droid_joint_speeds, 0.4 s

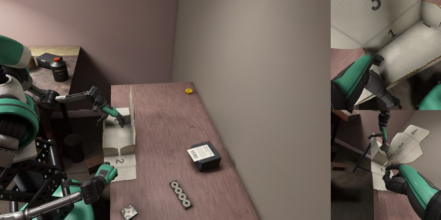R joints -41 41 40 121 103 -64 -65, 312 -339 910, 20 25 -95, 60 73 32, 0, tips 33 78 94, 29 110 121, 5 40 64, -10 38 58, -22 37 55. L joints 29 15 -40 109 20 -92 30, 438 13 885, -19 0 -98, -93 31 18, 96, tips 19 22 118, 21 -115 119, 4 -116 120, -12 -116 116, -28 -113 96. Torso joints 299. Base. Camera 202 -972 1805, 40 67 -63, 88 -48 6

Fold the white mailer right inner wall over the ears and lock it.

[-0.19, -0.72, 0.05, -0.01, 0.16, 0.09, -0.58, 1.00, 0.000, 0.000, 0.000, 0.000, 0.000, 0.000, 0.000, 0.000, 0.000, 0.000, 0.000, 0.000, 0.000, 0.000, 0.000, 0.00, 0.00, 0.00, 0.00, 0.00, 0.00, 0.00, 0.00, 0.000, 0.000, 0.000, 0.000, 0.000, 0.000, 0.000, 0.000, 0.000, 0.000, 0.000, 0.000, 0.000, 0.000, 0.000, 0.000, 0.000, 0.000, 0.000]
